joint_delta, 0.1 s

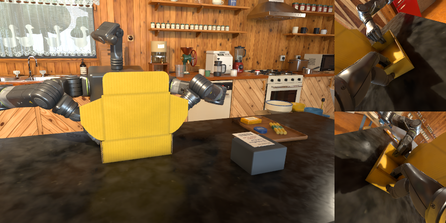R joints 100 48 -82 93 125 -62 -50, 510 -108 47, 4 22 -98, 2 98 22, 5, tips 15 38 122, 22 58 124, 6 58 124, -10 44 56, -22 42 51. L joints 91 46 -67 92 116 -72 -44, 510 121 45, 2 -16 -99, -3 99 -16, 4, tips 16 -39 122, 24 -58 125, 6 -59 125, -10 -43 56, -22 -42 51. Torso joints 177. Base. Camera 1272 -115 353, -92 29 -27, 30 95 1

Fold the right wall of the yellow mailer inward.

R491492486496489498505495t502509497i500497499m500495498r500499500l500500500 L498499497499500498501496t503485494i498509496m499508496r500501500l500500500 T498 B500500500
